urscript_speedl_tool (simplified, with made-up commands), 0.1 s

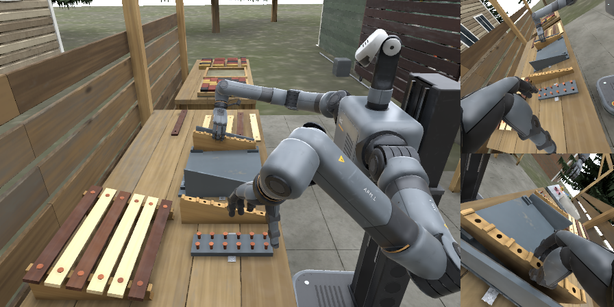R -55 625 1359, -16 99 -2, 2 -2 -100, 16, tips 16 31 122, 25 64 124, 6 64 124, -14 64 121. L 57 438 506, 1 100 0, 45 0 -89, 96, tips 17 13 122, 29 -106 123, 6 -107 125, -18 -107 121. Base. Camera 702, 0 47 88, 100 1 0

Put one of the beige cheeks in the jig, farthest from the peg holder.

right: speedl(in_tool([-0.008, 0.001, -0.038, 0.00, 0.00, 0.00]), a=5)
right: rq_move(250)
right: set_thumb([0.000, 0.000, 0.000])
right: set_index([0.000, 0.000, 0.000])
right: set_middle([0.000, 0.000, 0.000])
right: set_ring([0.000, 0.000, 0.000])
left: speedl(in_tool([0.000, 0.000, 0.000, 0.00, 0.00, 0.00]), a=5)
left: rq_move(0)
left: set_thumb([0.000, 0.000, 0.000])
left: set_index([0.000, 0.000, 0.000])
left: set_middle([0.000, 0.000, 0.000])
left: set_ring([0.000, 0.000, 0.000])
set_base([0.000, 0.000, 0.00])
